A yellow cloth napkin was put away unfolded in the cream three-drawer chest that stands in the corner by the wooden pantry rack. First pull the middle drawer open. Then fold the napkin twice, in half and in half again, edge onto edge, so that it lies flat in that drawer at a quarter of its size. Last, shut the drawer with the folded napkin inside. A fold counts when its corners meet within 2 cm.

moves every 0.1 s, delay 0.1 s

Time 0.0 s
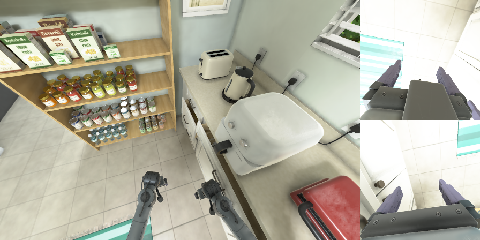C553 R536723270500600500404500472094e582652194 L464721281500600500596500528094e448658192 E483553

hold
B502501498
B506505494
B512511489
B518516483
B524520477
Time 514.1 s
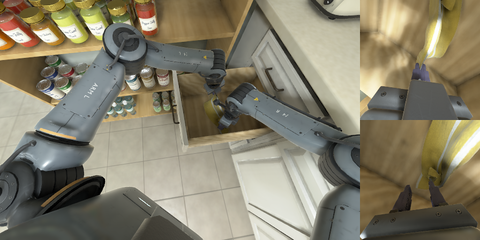C569 R559667306504600495566501575045e581562250 L548653353526594523414533461003e463560321 E531569

R501505503501518498500 L498497499498507503500
R500505503501517498500 L499498499498507502500
R500505503500517498500 L498499499498506502500
R500505503500516499500 L498499499498506502500
R501503503500512499500 L499499499498505501500
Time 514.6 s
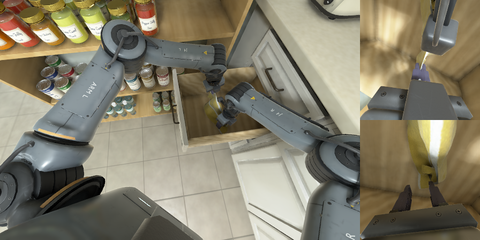C569 R559670308505600494587499549045e579567251 L547652352524596516408528471003e464558320 E531569

R501501502500507499500 L500499500499503501500
R500501501500503500500
R500501500500501500500
hold
hold
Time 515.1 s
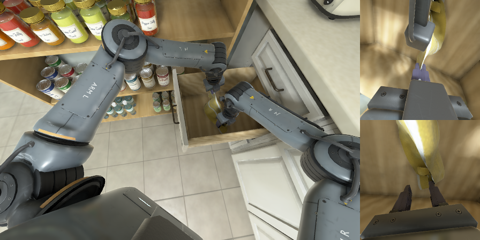C569 R560671309505600493590498543045e578568252 L547652352524596515407527474003e464558320 E531569

hold
hold
hold
hold
hold
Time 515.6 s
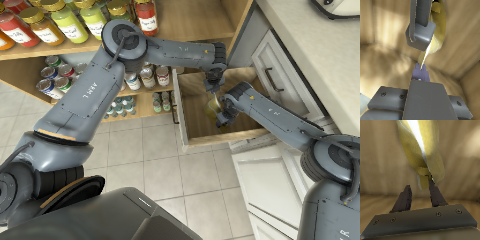C569 R560671309505600493590498543045e578568252 L547652352524596515407527473003e464558320 E531569

hold
hold
hold
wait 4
R503500500
R507500500500498499500
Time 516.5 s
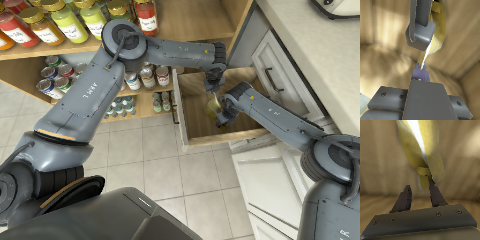C569 R560671309505600493590498543045e579568252 L547652352524596515407527473003e464558320 E531569

R513501501499496497500
R518502501499496496500
R519502501499495496500
R519502501499495497500
R515502501499497498500
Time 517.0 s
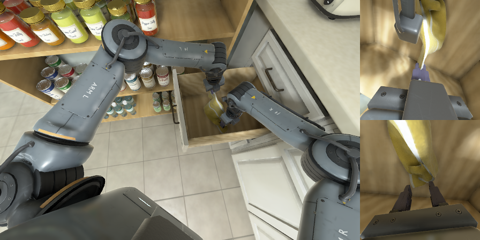C569 R568672309511599492586494550045e578567252 L547652352524596515407527473003e464558320 E531569

R509501500499498498500
R504500500
hold
hold
hold
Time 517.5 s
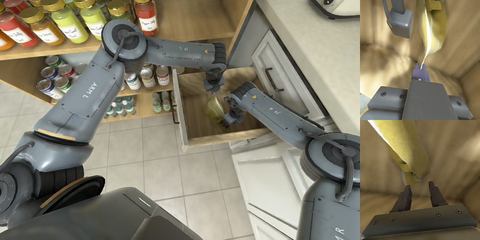C569 R572672309514599492585493552045e577567252 L547652352524596515407527473003e464558320 E531569

hold
R498500500500497501500
R496500500500494501500
R493500500500491502500
R490499501500487504500
R489499501499484504500
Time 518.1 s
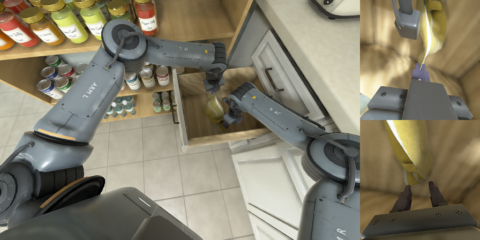C569 R569672309511599493577496564045e578566252 L547652352524596515407527473003e464558320 E531569

R489499501499484504500
R487499501499484505500
R488499501499483504500
R489500502499483504500
R490501503500483504500
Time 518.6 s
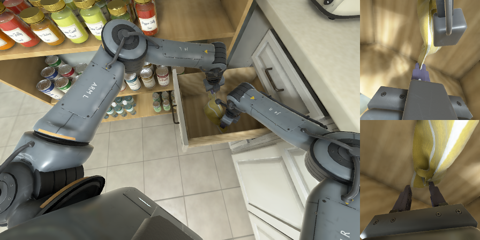C569 R562671310505600494553502585045e577564253 L547652352524596515407527473003e464558320 E531569

R493502503500483503500
R494503504501483502500
R495504505501483501500e498503502
R496504505501483501500e499506501
R496505506501483501500e497504502 L500500500
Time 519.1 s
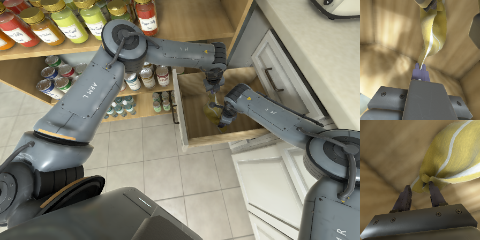C569 R559674312503600497522502598045e575565253 L547652352524596515407527473003e464558320 E531569

R496505505502483501500e497500501 L500500499
R496504505502484501500 Le501496499
R497504505501486501500
R498502504501489500500
R498503502501493500500
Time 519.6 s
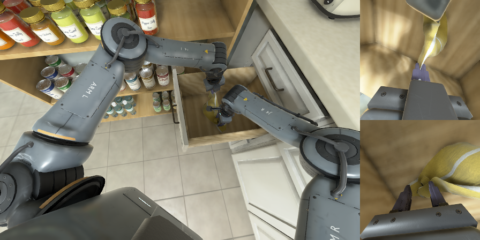C569 R557676315502600500493500600045e573564254 L547652352524596515407527473003e465557320 E531569

R499501501500497500500
hold
hold
hold
hold
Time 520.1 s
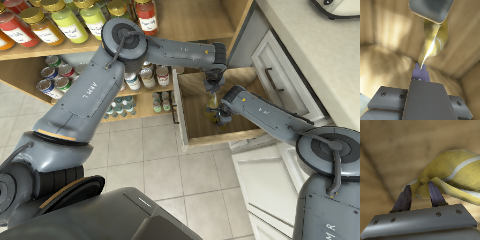C569 R557676315502600500491500600045e572564255 L547652352524596515407527473003e464557320 E531569

hold
hold
hold
hold
hold
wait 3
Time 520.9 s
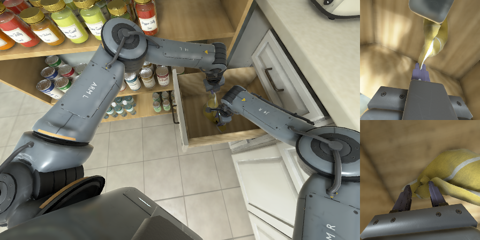C569 R557676315502600500491500600045e572564255 L547652352524596515407527473003e464557320 E531569

hold
R500500500500502500500
R500499500500505500500
R501499500500510500500
R501499500501514501500
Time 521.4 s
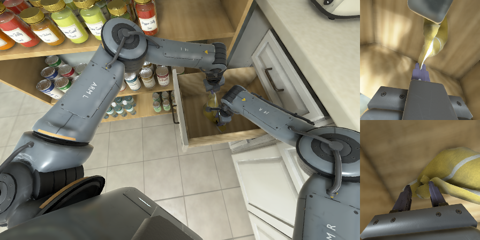C569 R557676315502600500502500600045e573565255 L547652352524596515407527473003e465557320 E531569

R501500500501515501500
R501500499500516500500
R500499500500517500500
R500499500500517500500
R501499500500517500500
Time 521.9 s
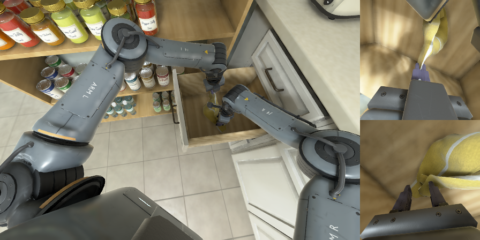C569 R557675315502600500530500595045e575567254 L547652352524596515407527473003e465557320 E531569

R502499500501517500500
R501499500501517500500
R501500500500517501500
R501500500500517501500
R501499499501517500500
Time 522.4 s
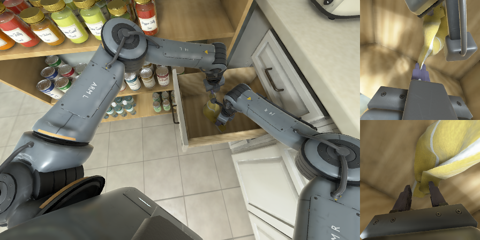C569 R558675315501600500560499580045e577570253 L547652352524596515407527473003e465557320 E531569

R500499499501516500500
R501499500500514500500
R501500500500510500500
R500500501500507500500
R500500500
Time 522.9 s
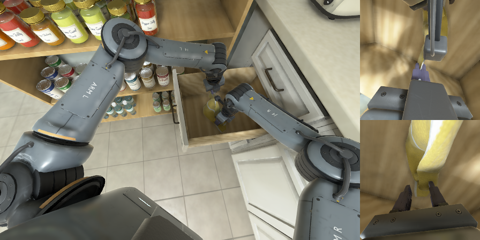C569 R559675315501600501577499564045e578571252 L547652352524596515407527473003e464557320 E531569

hold
hold
hold
R500501500500501500500
R500504500500502500500
R500507500500503500500
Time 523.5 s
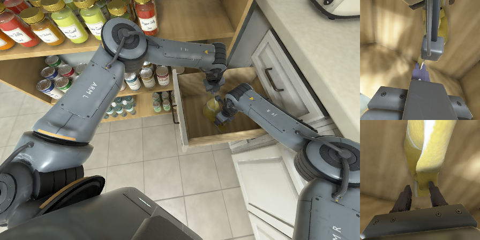C569 R559675315501600501578499562045e578572252 L547652352524596515407527473003e464557320 E531569

R500510500499504501500
R499511499499505501500
R499511499499505500500
R500511500500505500500
R500511500500504501500
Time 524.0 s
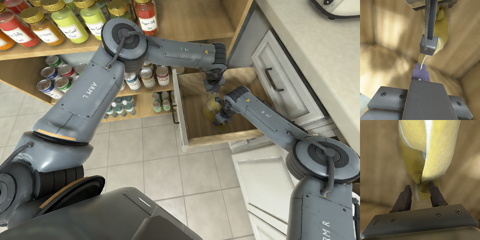C569 R558681315500600499583500555045e576577253 L547652352524596515407527473003e465557320 E531569

R501507500500503501500
R500505499499502500500
hold
hold
hold
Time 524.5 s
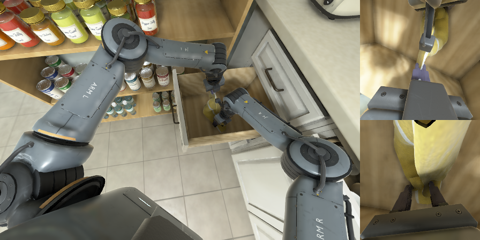C569 R558683315500600498585501552045e575578253 L547652352524596515407527473003e465557320 E531569

hold
hold
hold
hold
hold
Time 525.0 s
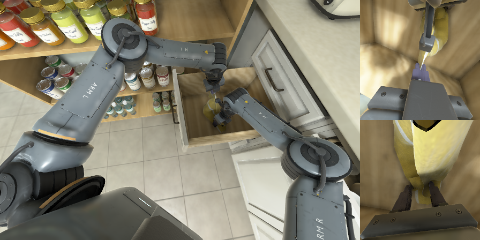C569 R558683315500600499585501552045e575578253 L547652352524596515407527473003e465557320 E531569

hold
hold
hold
hold
hold
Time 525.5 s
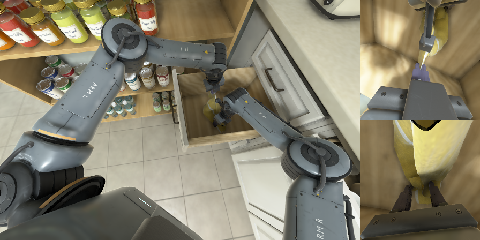C569 R558683315500600499585501552045e575578253 L547652352524596515407527473003e465557320 E531569

hold
hold
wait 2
R501500499500499500500
R502500498499497500500
R504500496499495499500
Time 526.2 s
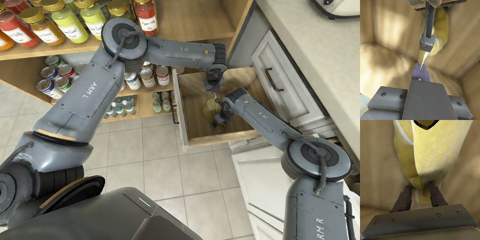C569 R559683314500600498584501554045e576578253 L547652352524596515407527473003e465557320 E531569

R504500494498493499500
R505501493497491499500
R505501494497491498481
R506500495498492498500
R505500497499494499500
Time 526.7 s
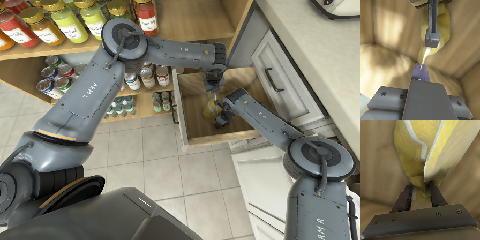C569 R561683312503600495576501565045e575576253 L547652352524596515407527474003e465557320 E531569

R506501499
R505502501500499499500
R503502502
R501501502501500500500
hold
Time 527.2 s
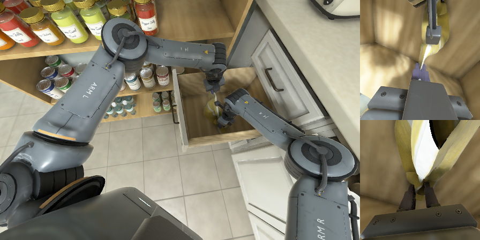C569 R563683312505600495572500569026e576576253 L547652352524596515407527473003e465557320 E531569

hold
hold
hold
hold
hold
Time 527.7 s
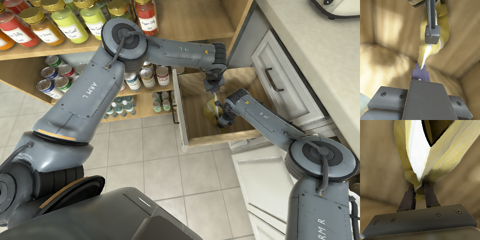C569 R564683312504600496573500569026e576576253 L547652352524596515407527473003e465557320 E531569

hold
hold
hold
hold
hold
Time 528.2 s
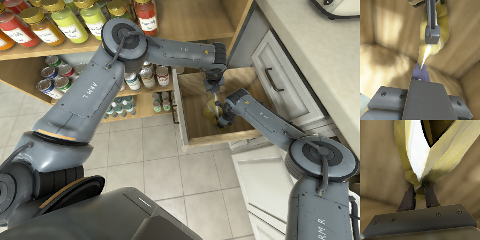C569 R564683312504600496573500569026e576576253 L547652352524596515407527473003e465557320 E531569

hold
hold
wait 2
R500500500500500500486
R500500501
R501500501
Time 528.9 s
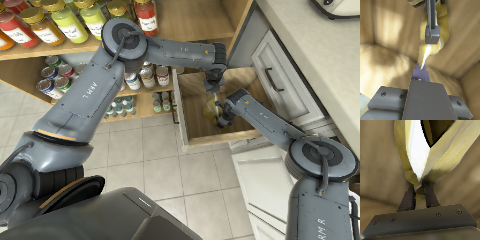C569 R564683312504600496573500569026e576576253 L547652352524596515407527473003e464557320 E531569

R501500501
R501500501500500499494
R501501501500500499494
R501501501
R501500501501500500500
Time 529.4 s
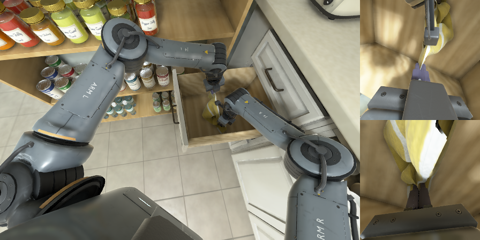C569 R564683313505600496573499569006e575576253 L547652352524596515407527473003e465557320 E531569

hold
R501501500500500500490
R500500500
R500498500500499500500
R500496500500498500500
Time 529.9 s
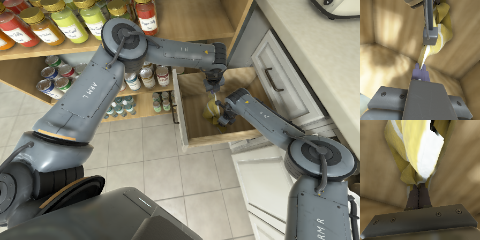C569 R564683313505600496572499569005e576576253 L547652352524596515407527473003e465557320 E531569

R499492498500497500500
R497487497499496501500
R497484497499495501500
R497484497499494501500
R497484496499494501500
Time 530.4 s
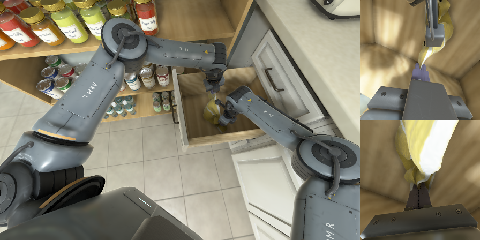C569 R563677312505600496567500574005e578570252 L547652352524596515407527473003e464557320 E531569

R497485496499495501500
R497489497499496501500
R498493499499497501500
hold
R500499500
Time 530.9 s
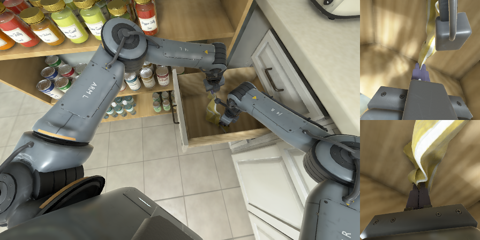C569 R562671310503600495561502579005e579566251 L547652352524596515407527473003e464557320 E531569

hold
hold
hold
hold
hold
R499497499 L500499500
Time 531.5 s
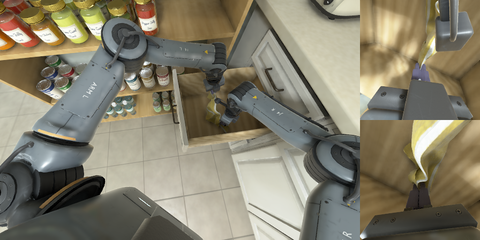C569 R562671310503600495561502579005e579566251 L547652352524596515407527473003e465557320 E531569

R498494498500499500500 L499498500
R497488497500498500500 L498497500500499499500
R496484495499497500500 L497497500501498499500
R495482494498497501500 L497496500501497499500
R495480494498497501500 L497495500
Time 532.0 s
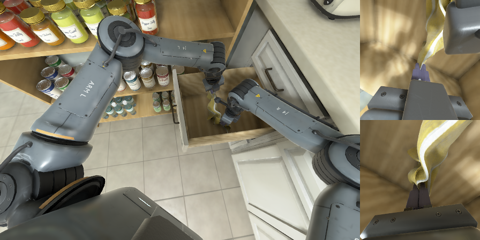C569 R560664308503600494558503581005e581561250 L546650352525596516409528471003e462556321 E531569

R494480493498497501500 L497495501501498500500
R493481494499497501500 L496495501501497500500
R491483494499498501500 L494496500501497500500
R488485494498498502500 L491496500501496500500
R484487493498499503500 L488495500501495501500
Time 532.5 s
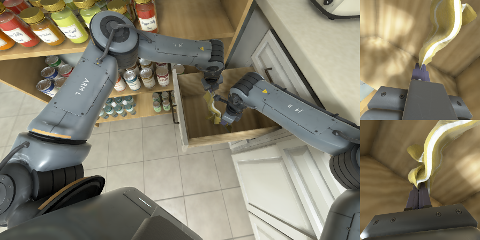C569 R554653304501600491554507584005e582555248 L542647352523595520411529465003e459554322 E531569

R482489493499500503500 L486495501501495502500
R482490494499500503500 L486496500500496503500
R481490494498500504500e497491500 L487496500500495503500
R480489494498500504500e495487500 L486495501501495502500
R481489493498500503500e496490500 L486495501501495502500
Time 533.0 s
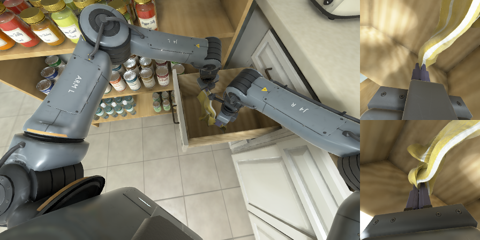C569 R545647301495599489553512584005e581551248 L535645353518596523413526458003e455552323 E531569

R482491493498500503500e499495499 L486496500501495502500
R484491495499500503500e500497499 L488496500501496502500
R488493496499500503500e501499499 L491497500501497502500
R493496498e499497500 L494498500500498501500
R497498499e500499500
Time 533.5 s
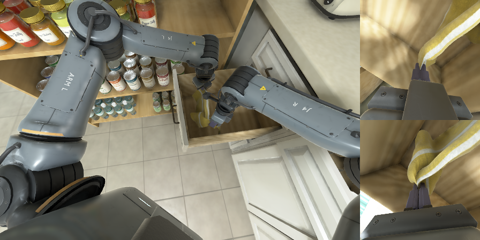C569 R537643298490599486553517583005e580549248 L529643353514596525415524453003e452550323 E531569

hold
hold
R500500500
hold
hold
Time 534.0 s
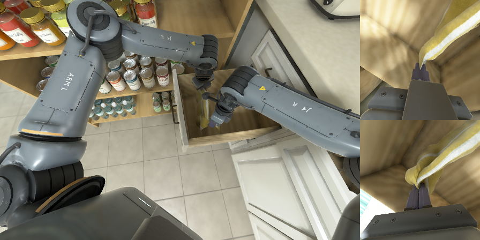C569 R537643298490599486553517583005e580549248 L529643353514596525415524453003e452550323 E531569

hold
hold
hold
hold
hold
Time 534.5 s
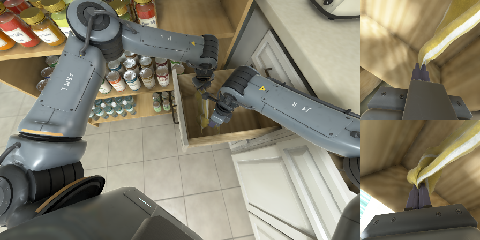C569 R537643298490599486553517583005e580549248 L529643353514596525415524453003e452550323 E531569

hold
hold
hold
hold
hold
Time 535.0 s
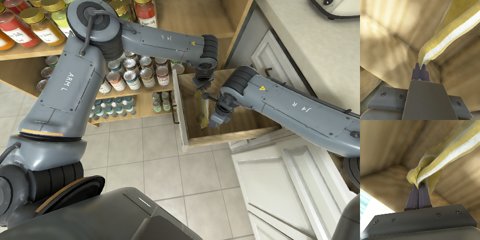C569 R537643298490599486553517583005e580549248 L529643353514596525415524453003e452550323 E531569

hold
hold
hold
hold
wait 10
R499500500500498501500 L499500500
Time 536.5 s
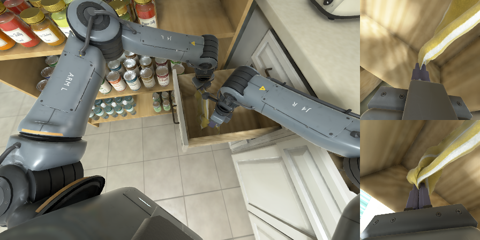C569 R537643298490599486553517583005e580549248 L529643353514596525415524453003e452550323 E531569

R498500499500494501500 L498500501
R497501498501489502500 L497500501501499501500
R496501498501486503500 L496501500501499502500
R496501498501484504500 L495501500
R495501498501482504500 L495501501500500501500
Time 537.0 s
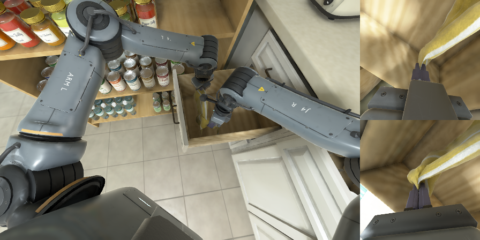C569 R536644298489598486536517592005e580548248 L528644353512596526415523452003e452550323 E531569

R495501497501482504500 L494501501500500502500
R495501496501482504500 L494501501
R495502495501482504500 L495500503501499501500
R494502495500481504500 L495500505
R495501494500481503500 L494501506502498501500
